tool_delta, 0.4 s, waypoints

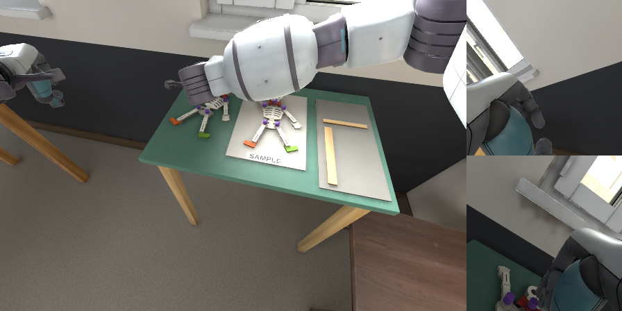R -42 418 611, 13 89 44, 26 -46 85, 0, tips 30 55 100, 26 59 154, 8 54 93. L -452 304 425, -21 91 37, 43 42 -80, 8, tips 25 -38 133, 26 -79 136, 9 -54 93. Base. Camera 474, 0 81 59, 100 0 0

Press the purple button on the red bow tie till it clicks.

R499488527500500500500t500500500i500499500m500500501 L500500500500500500501t500500500m500500500 B500500500
